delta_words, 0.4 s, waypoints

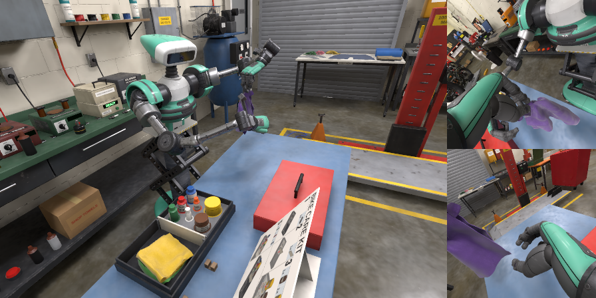R 126 452 1014, -16 57 80, 98 0 20, 28, tips 15 25 124, 24 68 125, 6 69 125, -10 40 66, -21 39 59. L 97 319 1140, -12 99 -6, 88 13 46, 0, tips 18 -35 125, 24 -49 125, 6 -47 125, -10 -43 56, -22 -42 51. Base. Camera 663, -3 49 87, 100 5 0

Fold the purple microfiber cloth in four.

R right 4 down 7 away 16 ccw 5 open 1t500500500i500500500m500500500l499500500 L right 0t501468486i495515494m498513492r500500500l500501501 B500500500
